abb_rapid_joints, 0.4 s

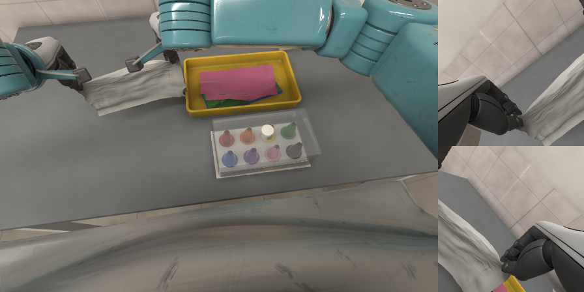R joints 80 13 -82 104 30 -84 75, 511 43 192, 18 5 -98, 95 23 19, 0, tips 13 42 124, 21 50 126, 4 55 124. L joints 83 61 -86 135 33 -87 88, 469 246 193, 18 4 -98, -96 -22 -18, 0, tips 16 -37 125, 22 -50 126, 4 -45 124. Torso joints 334. Base. Head -9 66. Camera 118 -9 546, 40 -6 -91, -15 -99 0
T_ROB_R: MoveAbsJ [80.3,13.2,-82.4,104.3,30.0,-84.1,74.7], vmax, fine, tool0;
T_ROB_R: g_MoveTo 0.0;
T_ROB_R: Set_thumb [13.0,41.5,123.7];
T_ROB_R: Set_index [21.5,49.8,125.5];
T_ROB_R: Set_middle [4.2,54.5,123.6];
T_ROB_L: MoveAbsJ [82.7,60.6,-86.0,134.6,32.5,-87.0,88.3], vmax, fine, tool0;
T_ROB_L: g_MoveTo 0.0;
T_ROB_L: Set_thumb [15.7,-37.1,125.3];
T_ROB_L: Set_index [21.9,-50.0,125.6];
T_ROB_L: Set_middle [3.8,-45.1,123.6];
Set_torso [333.7];
Set_base [0.0,0.0,0.0];
Set_head [-8.6,65.8];

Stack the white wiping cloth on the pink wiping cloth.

T_ROB_R: MoveAbsJ [80.3,21.3,-81.6,110.4,31.5,-84.8,75.1], vmax, fine, tool0;
T_ROB_R: Set_thumb [19.2,70.8,109.0];
T_ROB_R: Set_index [18.5,27.9,114.8];
T_ROB_R: Set_middle [4.9,48.6,120.8];
T_ROB_L: MoveAbsJ [83.0,51.0,-85.5,131.9,32.7,-91.5,89.6], vmax, fine, tool0;
T_ROB_L: Set_thumb [19.0,-71.3,108.5];
T_ROB_L: Set_index [18.2,-27.6,114.1];
T_ROB_L: Set_middle [5.2,-38.4,119.5];
Set_torso [334.7];
Set_base [0.0,0.1,0.0];
